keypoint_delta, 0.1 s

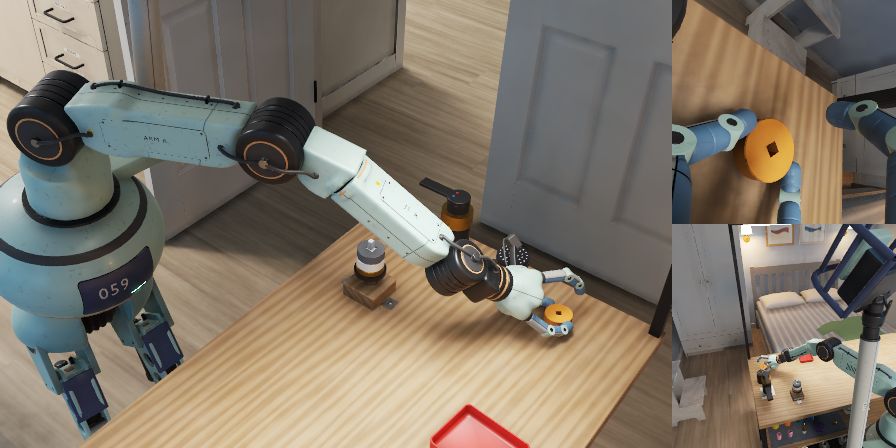R 390 1052 1044, 80 56 21, 49 -41 -77, 56, tips 0 -32 148, 38 22 146, -26 21 149. Base. Camera 1084, 0 64 77, 100 0 0

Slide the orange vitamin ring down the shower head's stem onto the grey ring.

R500500500507494489493506512t500516493i499499500m509486496
